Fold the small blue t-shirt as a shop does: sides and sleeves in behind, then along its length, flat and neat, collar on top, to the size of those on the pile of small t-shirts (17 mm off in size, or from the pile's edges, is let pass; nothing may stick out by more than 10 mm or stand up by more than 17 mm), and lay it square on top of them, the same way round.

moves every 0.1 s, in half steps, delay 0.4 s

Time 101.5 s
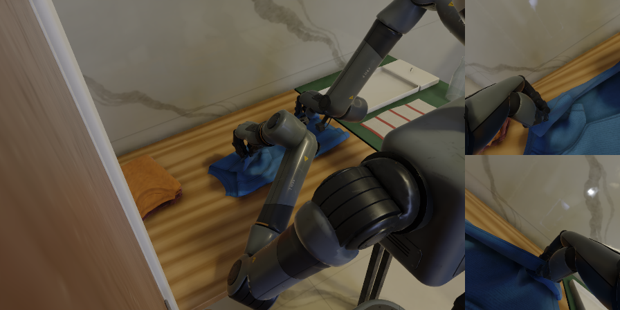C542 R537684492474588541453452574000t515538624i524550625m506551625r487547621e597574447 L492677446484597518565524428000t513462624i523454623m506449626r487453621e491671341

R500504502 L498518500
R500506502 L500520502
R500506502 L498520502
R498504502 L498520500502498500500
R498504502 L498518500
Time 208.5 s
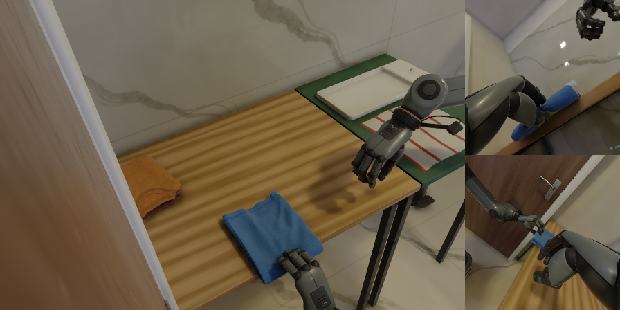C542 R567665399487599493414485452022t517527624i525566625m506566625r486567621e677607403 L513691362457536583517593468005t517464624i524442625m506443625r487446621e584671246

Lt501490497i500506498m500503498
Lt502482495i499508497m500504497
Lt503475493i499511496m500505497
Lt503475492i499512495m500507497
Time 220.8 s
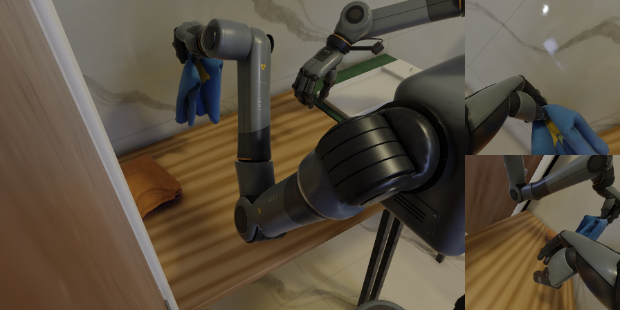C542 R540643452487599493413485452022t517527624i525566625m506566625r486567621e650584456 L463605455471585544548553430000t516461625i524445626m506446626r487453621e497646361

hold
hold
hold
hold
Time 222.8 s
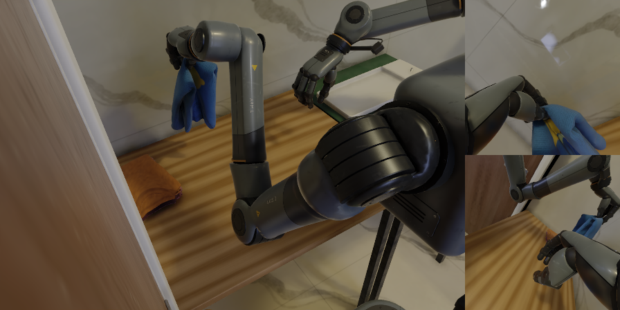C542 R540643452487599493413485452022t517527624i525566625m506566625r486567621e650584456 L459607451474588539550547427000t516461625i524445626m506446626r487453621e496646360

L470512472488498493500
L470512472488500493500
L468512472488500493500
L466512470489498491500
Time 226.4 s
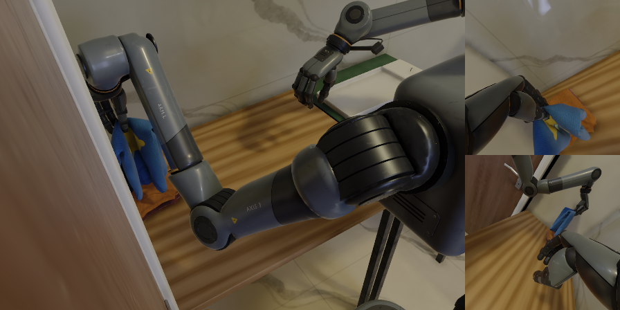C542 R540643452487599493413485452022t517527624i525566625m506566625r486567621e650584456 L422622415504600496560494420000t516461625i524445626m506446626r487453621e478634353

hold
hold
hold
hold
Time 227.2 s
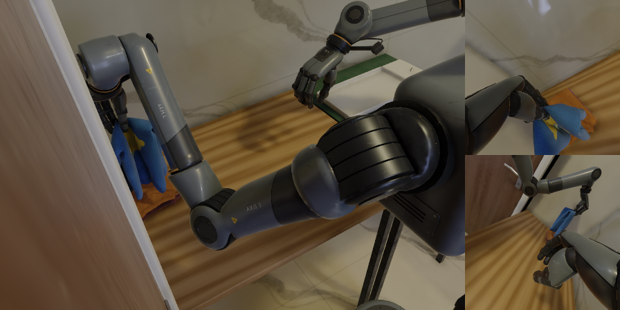C542 R540643452487599493413485452022t517527624i525566625m506566625r486567621e650584456 L422622415504600496560494420000t516461625i524445626m506446626r487453621e478634353

L522504473504500502500
L522506475504500502500
L519508477504500502500
L517510479506500502500
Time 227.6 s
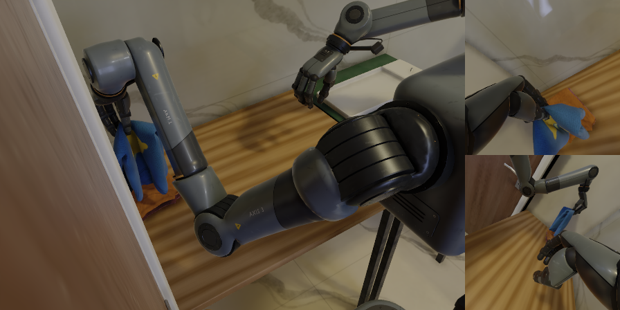C542 R540643453487599493413485452022t517527624i525566625m506566625r486567621e650584456 L424623412502600498560497420000t516461625i524445626m506446626r487453621e480637351

L517510479506500502500
L517510479504498502500
L517512479502498502500
L517516479502500502500
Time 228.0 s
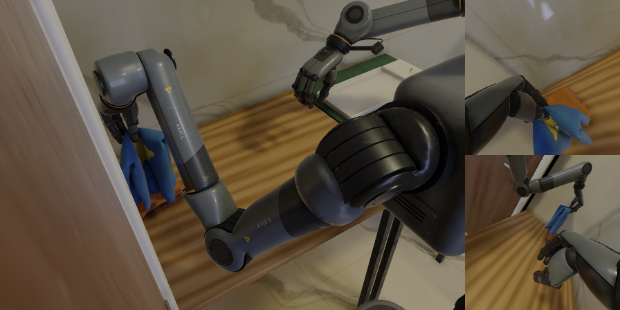C542 R540643453487599493413485452022t517527624i525566625m506566625r486567621e650584456 L429624407499600501560501420000t516461625i524445626m506446626r487453621e484642346

L515516481502500502500
L513518485504500502500
L509518489504500502500
L506518492
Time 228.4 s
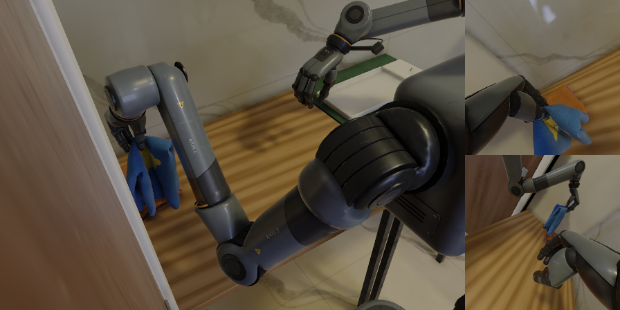C542 R540643452487599493413485452022t517527624i525566625m506566625r486567621e650584456 L433627403497600504561505421000t516461625i524445626m506446626r487453621e489647342

L504518496
L502518498
L500518500
L500520500
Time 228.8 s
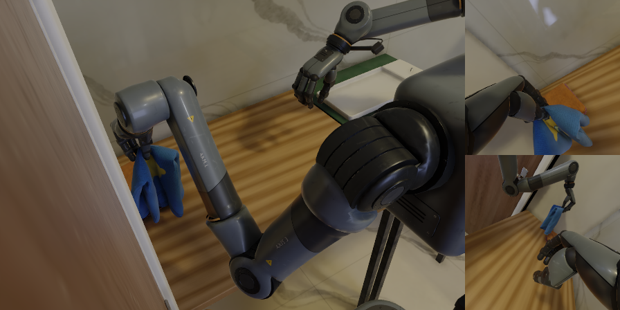C542 R540643452487599493413485452022t517527624i525566625m506566625r486567621e650584456 L435631400495600507561508421000t516461625i524445626m506446626r487453621e495650337

L502518500
L502510500
hold
hold
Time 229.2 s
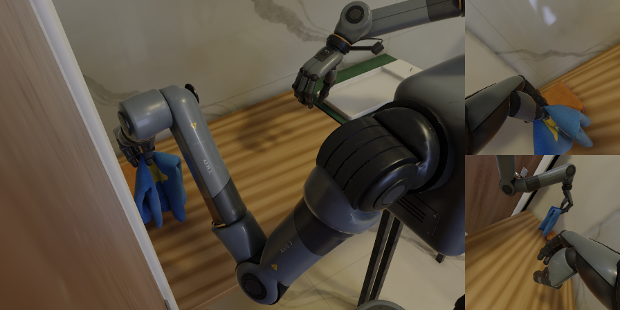C542 R540643452487599493413485452022t517527624i525566625m506566625r486567621e650584456 L435635399495600507561508421000t516461625i524445626m506446626r487453621e497652335

hold
hold
hold
hold
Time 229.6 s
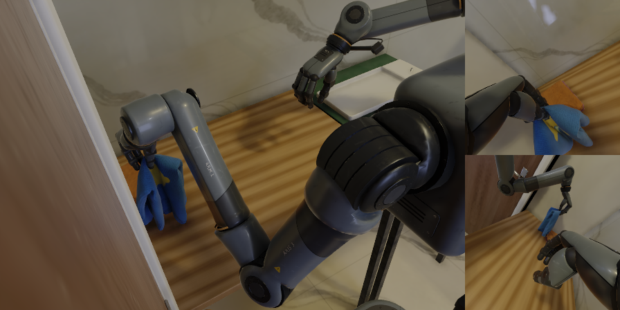C542 R540643452487599493413485452022t517527624i525566625m506566625r486567621e650584456 L435637399495600507561508421000t516461625i524445626m506446626r487453621e499653334

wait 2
L487500515494500496500
L476500531489500491500
L472498536489500491500
L472498536489500491500
L474498534487500491500
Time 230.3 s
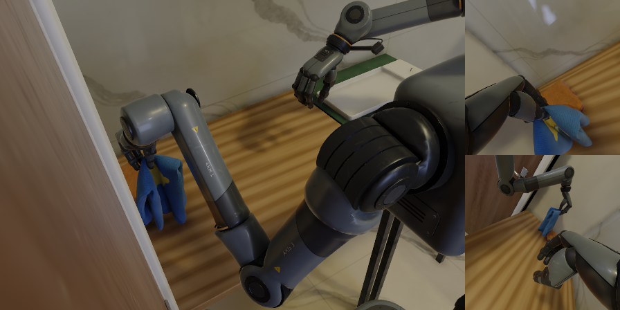C542 R540643452487599493413485452022t517527624i525566625m506566625r486567621e650584456 L435637399496600506561507421000t516461625i524445626m506446626r487453621e499653334

L476498535487500491500
L476500533489500491500
L476502533490500493500
L476506533490500493500
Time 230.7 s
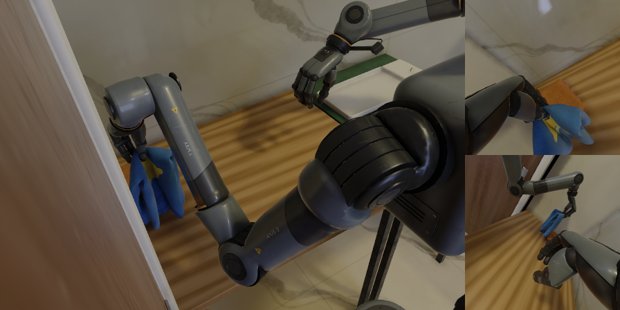C542 R540643453487599493413485452022t517527624i525566625m506566625r486567621e650584456 L429637407503600496561495421000t516461625i524445626m506446626r487453621e490647342

L476506533490500493500
L476508531490500493500
L478508531490500493500
L476510531492500494500
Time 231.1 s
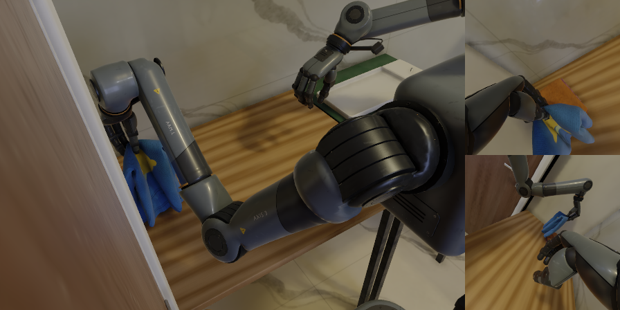C542 R540643452487599493413485452022t517527624i525566625m506566625r486567621e650584456 L424638414510599487560484422000t516461625i524445626m506446626r487453621e483640349

L478512531492500496500
L478514531492500496500
L478516529494500496500
L480518527496500496500
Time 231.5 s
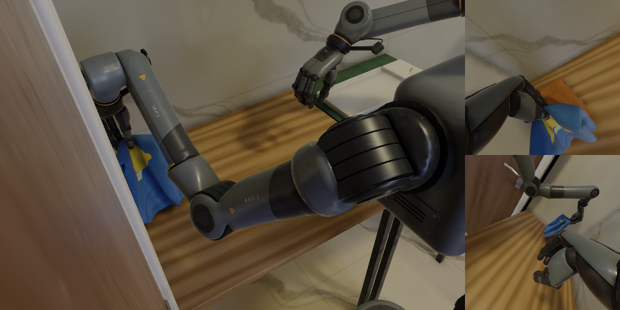C542 R540643452487599493413485452022t517527624i525566625m506566625r486567621e650584456 L419640421516596480559474424000t516461625i524445626m506446626r487453621e478633357

L480518525496500498500
L483518523
L483518521502500502500
L485518521
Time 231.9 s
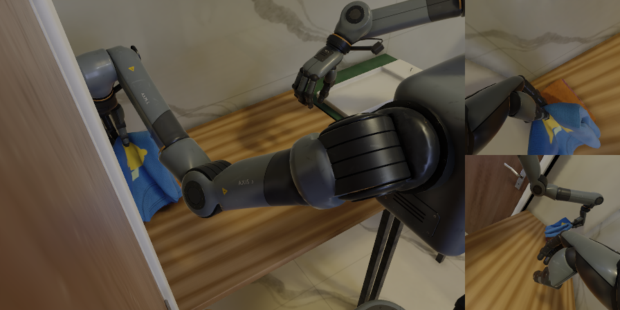C542 R540643453487599493413485452022t517527624i525566625m506566625r486567621e650584456 L414644427521594474558467425000t516461625i524445626m506446626r487453621e475625363

L487518519502500502500
L487520519
L487520517504500502500
L493512510
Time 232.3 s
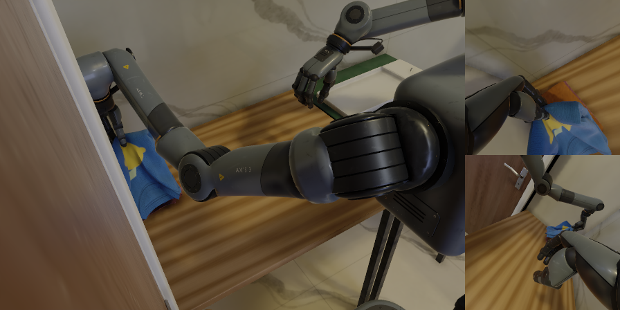C542 R540643453487599493413485452022t517527624i525566625m506566625r486567621e650584456 L410648432521594473558466426000t516461625i524445626m506446626r487453621e474620368

hold
L500500500500500502500
hold
hold
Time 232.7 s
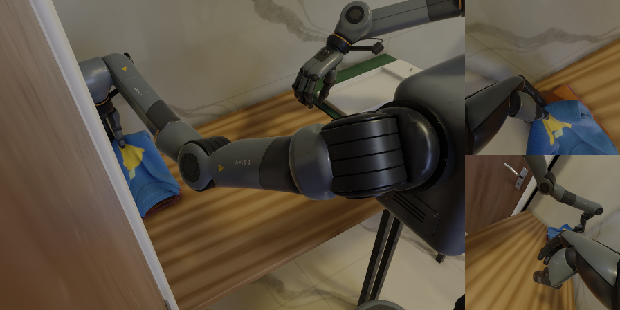C542 R540643453487599493413485452022t517527624i525566625m506566625r486567621e650584456 L407652436521595475558467425000t516461625i524445626m506446626r487453621e474617371

hold
L494510508502500502500
L487520515504500502500
L487522517506500504500
L487522515506500504500
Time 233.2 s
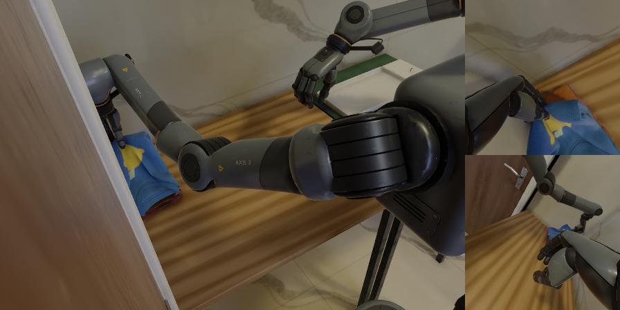C542 R540643452487599493413485452022t517527624i525566625m506566625r486567621e650584456 L407652436520595475558468425000t516461625i524445626m506446626r487453621e475617371

L489524513506500504500
L491520513508500504500
L491520511506500504500
L491520510506500504500
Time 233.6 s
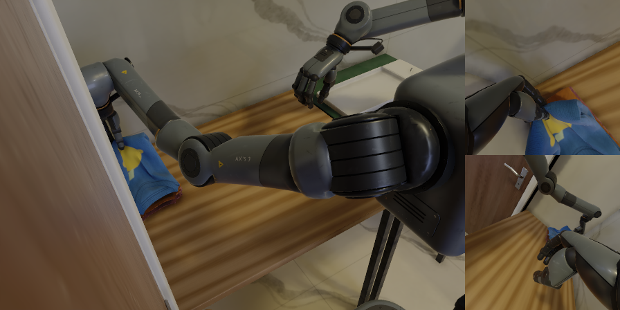C542 R540643452487599493413485452022t517527624i525566625m506566625r486567621e650584456 L404656439518596477559471424000t516461625i524445626m506446626r487453621e475615373

L491518511506500506500
L491520510506500504500
L493518510506500504500
L496518508506500504500
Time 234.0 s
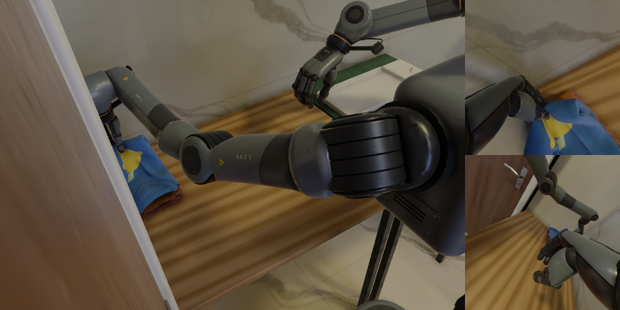C542 R540643452487599493413485452022t517527624i525566625m506566625r486567621e650584456 L402661442515597481559476423000t516461625i524445626m506446626r487453621e476615374

L496518506506500504500
L496516506506500504500
hold
hold
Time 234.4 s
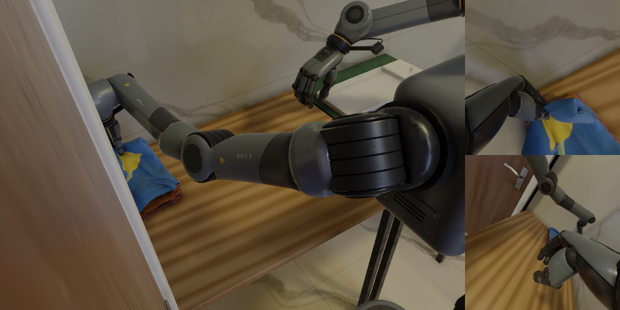C542 R540643452487599493413485452022t517527624i525566625m506566625r486567621e650584456 L400665444512598485560481422000t516461625i524445626m506446626r487453621e476615375

L500500500
hold
hold
Lt500495498i500497501m500501499r500497500
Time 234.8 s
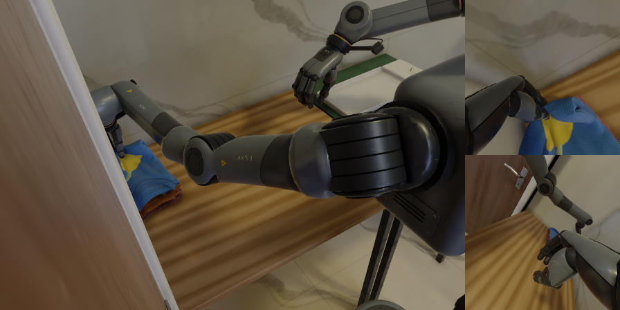C542 R540643452487599493413485452022t517527624i525566625m506566625r486567621e650584456 L399669445509599489561485422000t516461625i524445626m506446626r487453621e477617374

Lt498502500
Li500497501r500497500
Lt499500499i500497501m500502498r500497500
Lt499499499r500497500
Li500497500m500502498r500497500
Lt500496498i500497501m500503498r500497500
Lt501495498m500503498r500497500
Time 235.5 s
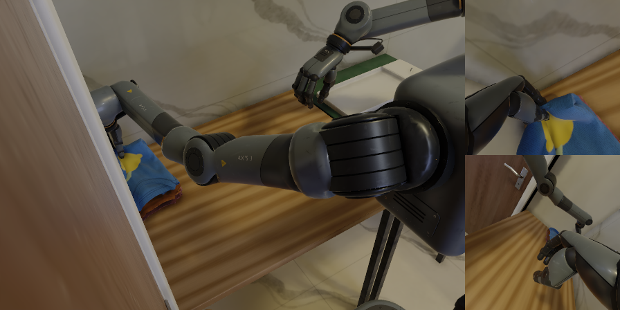C542 R540643452487599493413485452022t517527624i525566625m506566625r486567621e650584456 L399669445509599489561486422002t515462625i524442627m506445625r487450621e477617374

Lt501494498r500497500
Lt501493498i500497501m500503498r500497500
Li500498500r500497500
Li500498500m500504497r500497500
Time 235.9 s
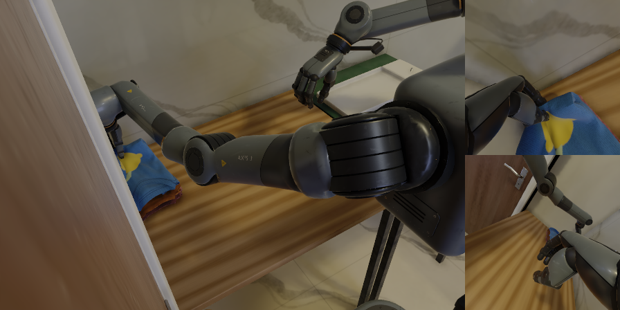C542 R540643452487599493413485452022t517527624i525566625m506566625r486567621e650584456 L399669445509599489561485422002t515462624i525441627m506446624r487447620e477617374

Lt501494498i500497501r500497500
Li500497501r500497500
Li500497501m500505497r500497500
Li500499500r500497500
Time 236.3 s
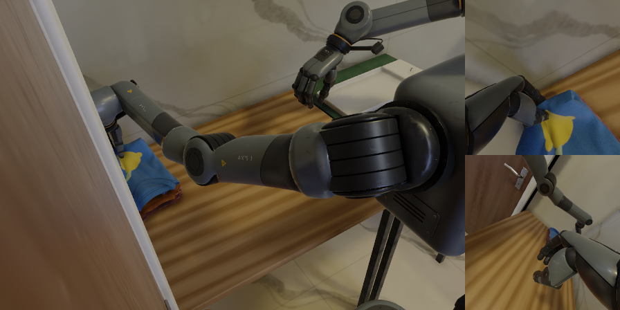C542 R540643452487599493413485452022t517527624i525566625m506566625r486567621e650584456 L399669445509599489561485422003t515461624i525437628m506445624r487443620e477617374

Li500498500r500496500
Li500501500r500496500
Li500503499m500506497r500496500
R500504500 Lr500495500
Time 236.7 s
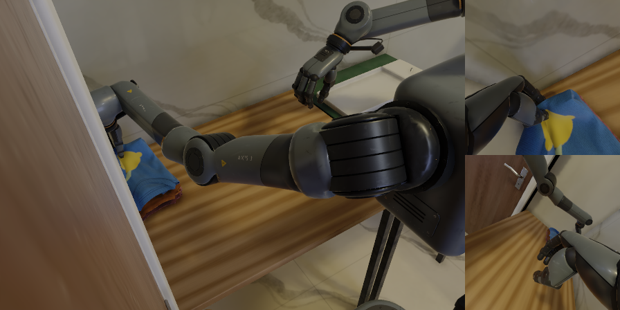C542 R540643452487599493413485452022t517527624i525566625m506566625r486567621e650584456 L399669445509599489561485422003t515460623i525436628m506445623r486439620e477617374

R500512500e500512500 L500498500i500501500r500495500e498512498
R500520500e500520500 Li500503499r500495500e498520498
R500524500e500526500 Li500503499r500495501e496524498
R500528500e500530500 Li500500499e496526498
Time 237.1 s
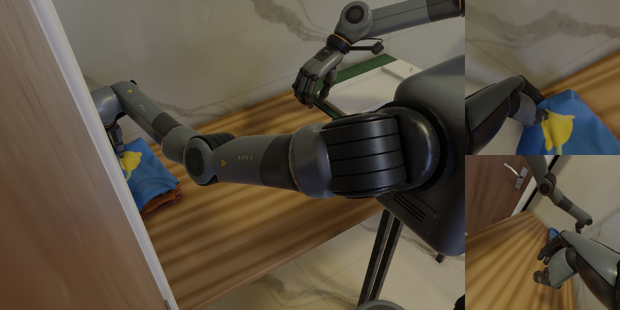C542 R540643452487599493413485452022t517527624i525566625m506566625r486567621e650584456 L399669445509599489561485422003t515460623i525436628m506445623r486435620e477617374

R502534498e500534500 Li500502499e496530498
R500536500e500536500 L500496498i500504499r500499500e496530498
R500536500e500538500 Li500506498e496530500
R500538500e500540500 Le496530502
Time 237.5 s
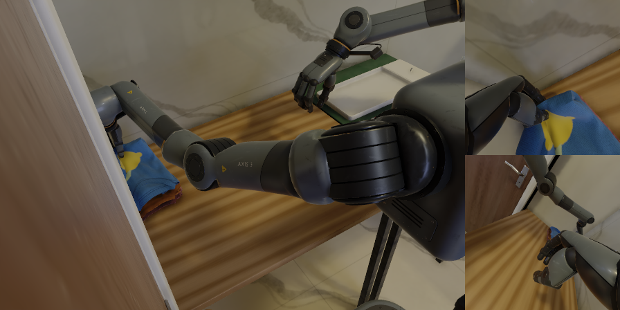C542 R540647453487599493413485452022t517527624i525566625m506566625r486567621e650588456 L399669445509599489561486422001t515460623i525440627m506445623r485429621e476620374

R500538500e500538500 L500500500e494528502
R500532500e500534500 Li500504499e496524502
R500528500e500530500 Le496520502
R502524500e500524500 Le496516502
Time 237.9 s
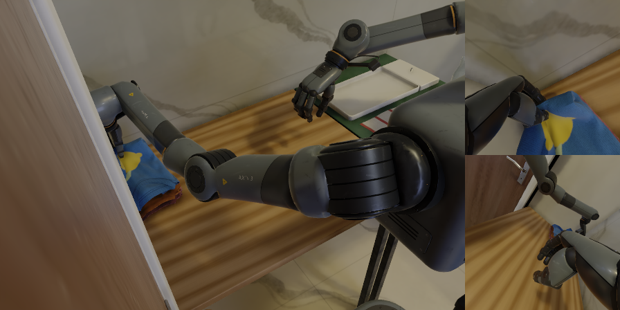C542 R540655452487599493413485452022t517527624i525566625m506566625r486567621e650596456 L399669445509599489561486422000t515461623i524442626m506445623r485427621e475627374

R500518498e500520502 Li500503499
R500510498 L500500500i500502499
hold
Li500503499
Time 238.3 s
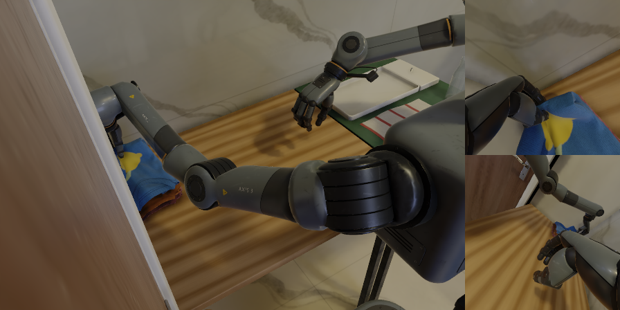C542 R540663453487599493413485452022t517527624i525566625m506566625r486567621e650604456 L399669445509599489561486422000t515461623i524444625m506445623r485426621e474633374

R500502500
hold
hold
L500502500500506500500
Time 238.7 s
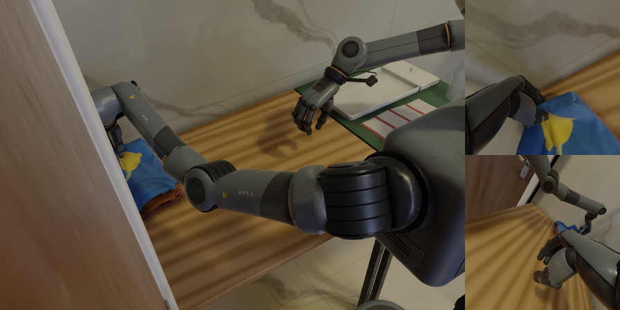C542 R540665452487599493413485452022t517527624i525566625m506566625r486567621e650607456 L399669445509599489561486422000t515461623i524444625m506445623r485426621e474634374

L500502500502512500500
L500502500502514502500
L500504500502516502500
L500504500504520500500
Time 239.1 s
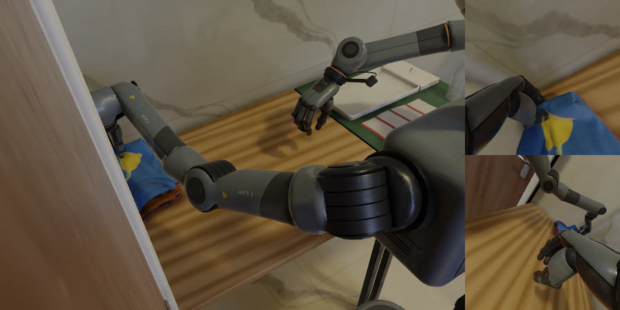C542 R540665452487599493413485452022t517527624i525566625m506566625r486567621e650607456 L399669445509599489560485421000t515461623i524444625m506445623r485426621e474634374

L500504500504522500500
L500504500502520502500
L500506500502522502500
L500506500504522502500
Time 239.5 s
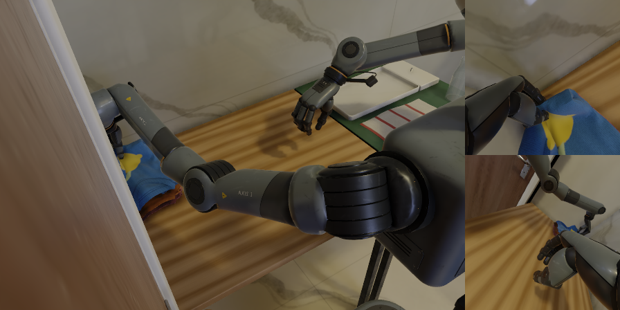C542 R540665452487599493413485452022t517527624i525566625m506566625r486567621e650607456 L399670446507599489550487415000t515461623i524444625m506446623r485426621e474634374

L500504500504520500500
L500504500504520500500
L500502500502518502500
L500502500502514502500
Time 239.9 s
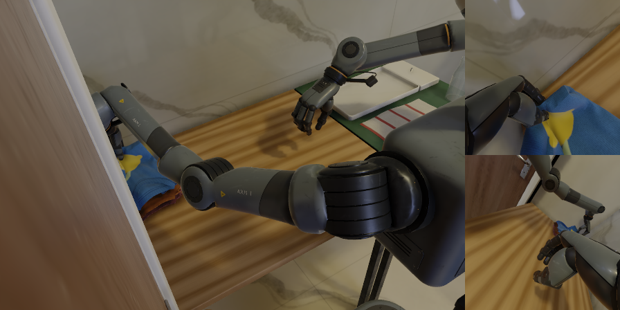C542 R540665452487599493413485452022t517527624i525566625m506566625r486567621e650607456 L399671446504599490535489407000t515461623i524444625m506446623r485426621e473632374

L500502500502512500500
L500502500
L500500500500502500500
hold
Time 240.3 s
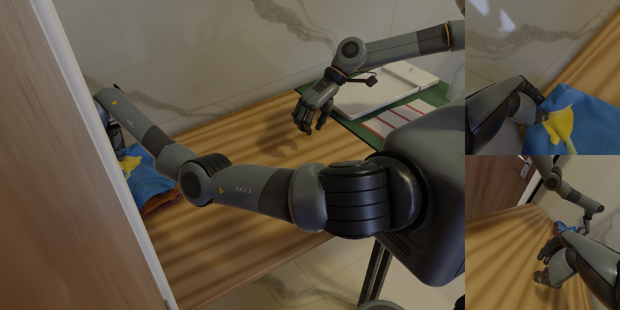C542 R540665452487599493413485452022t517527624i525566625m506566625r486567621e650607456 L399672446502600492522492403000t516461623i524444625m506446623r485426621e472630374

hold
hold
Li500497500m500496501r500495500
Lm500497500r499493501
Li500497500m500496500r499493501
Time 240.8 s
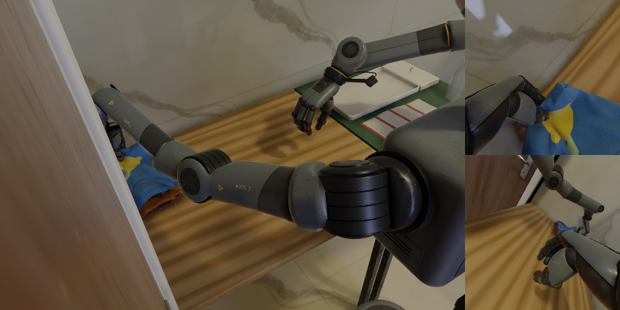C542 R540665452487599493413485452022t517527624i525566625m506566625r486567621e650607456 L399672446501600493518492402000t516461623i524444625m506446623r485426621e472628375

Li500496500m500496500r499493501
Li500496501m500495501r499493500
Li500495501m500495501r499494500
Li500495501m500495501r499494499
Lm500495501r499495499
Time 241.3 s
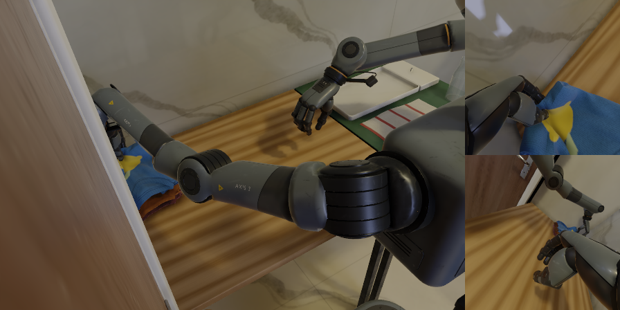C542 R540665452487599493413485452022t517527624i525566625m506566625r486567621e650607456 L399672446501600493518492402001t516458623i525440625m506441623r484419622e472628375

Li500496500m500495501r500495499
Li500496500m500495501r500495499
Li500496500m500495501
Li500495500m500495500
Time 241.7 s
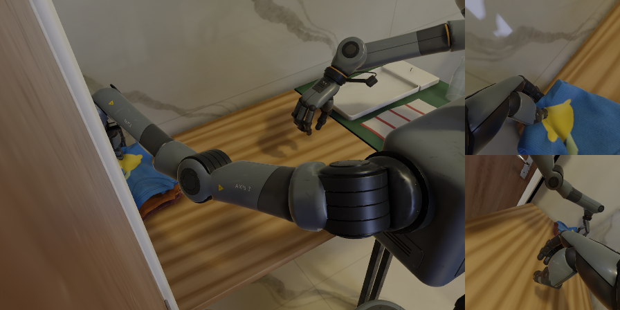C542 R540665452487599493413485452022t517527624i525566625m506566625r486567621e650607456 L399672446501600493518492402005t516456622i525433626m506435625r484411622e472628375

Li500495500m500495500
Li500495500m500495500
Li501495500m500495500
Li501495500m500495500
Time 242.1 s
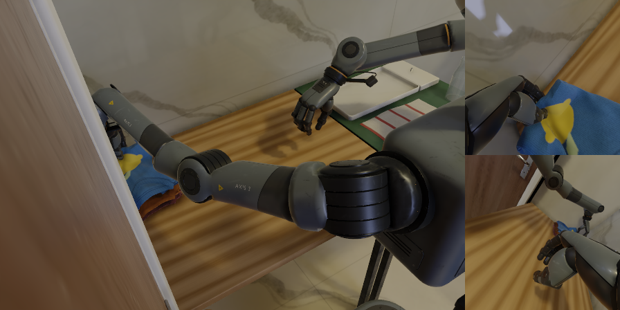C542 R540665452487599493413485452022t517527624i525566625m506566625r486567621e650607456 L399672446501600493518492402010t516455622i526429627m506429626r483406621e472628375

Li501495500m500495500
Li501495500m500494500
Li500495500m500494500
Li500495500m500495500
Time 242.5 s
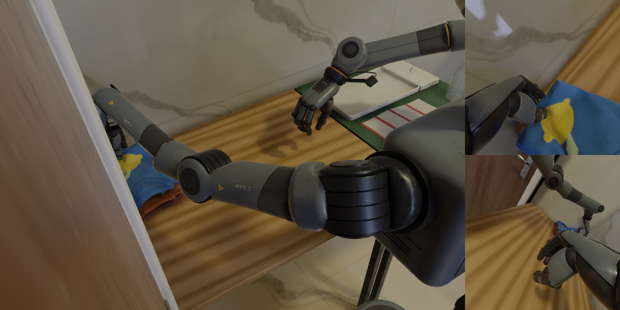C542 R540665452487599493413485452022t517527624i525566625m506566625r486567621e650607456 L399672446501600493518492402016t516455622i526422627m506423626r483406621e472628375

Li500496500m500495500
Li500497499m500495499
Li500497499m500495499
Li500497499m500495499
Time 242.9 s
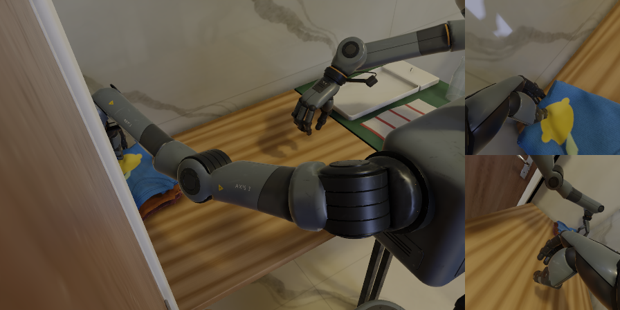C542 R540665452487599493413485452022t517527624i525566625m506566625r486567621e650607456 L399672446501600493518492402023t516455622i527416627m506416626r483406621e472628375

Li500495499m500496499
Li501495499m500497500
Lt500500499
hold
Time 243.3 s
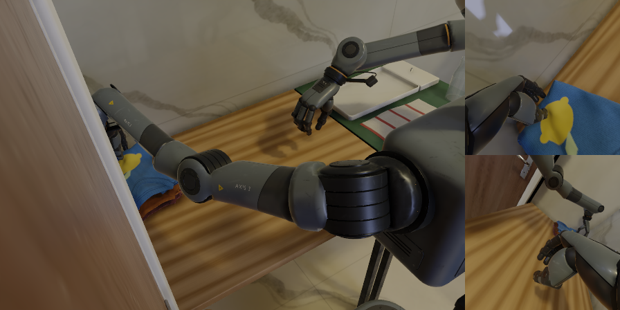C542 R540665452487599493413485452022t517527624i525566625m506566625r486567621e650607456 L399672446501600493518492402028t516455622i527412626m506410625r483406621e472628375

hold
Lt500499500
Lt500499500
L500494500
L502480500502498500500
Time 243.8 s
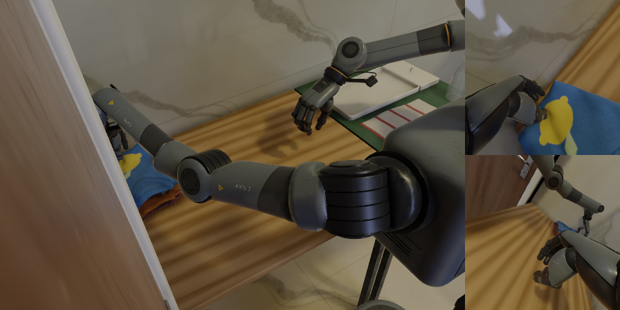C542 R540665452487599493413485452022t517527624i525566625m506566625r486567621e650607456 L399672446501600493518492402032t516455621i528406625m506406625r483406621e472628375

L502466500502494500500
L502466498502494500500
L504470500502492500500
L506476502500486500500
L508478504498482500500
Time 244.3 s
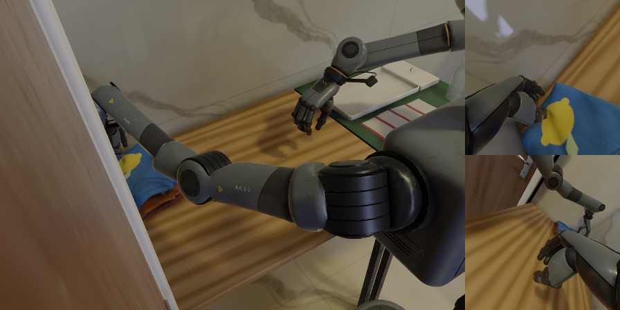C542 R540665452487599493413485452022t517527624i525566625m506566625r486567621e650607456 L399669446501600493519493402032t516454621i528406625m506406625r483406621e472628374

L512478507500480500500
L516480507500480498500
L518482507498482498500
L519480509498482500500
